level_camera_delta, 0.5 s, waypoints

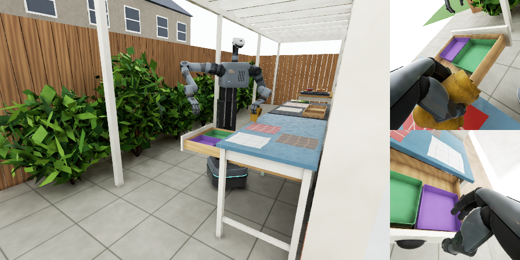R 5 372 1787, 0 100 1, 49 1 -87, 50, tips 17 13 123, 27 80 125, 6 80 124, -16 80 121. L 569 391 1894, -8 100 -2, 85 8 52, 28, tips 16 -23 123, 25 -67 124, 6 -68 124, -14 -62 121. Base. Camera 1297, 0 29 96, 100 -1 0

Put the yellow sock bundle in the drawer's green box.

R500500500500500500499t500500500i500500500m500500500r500500500 L319525473498500502499t500500500i500501500m500499500r500500500 B500500500
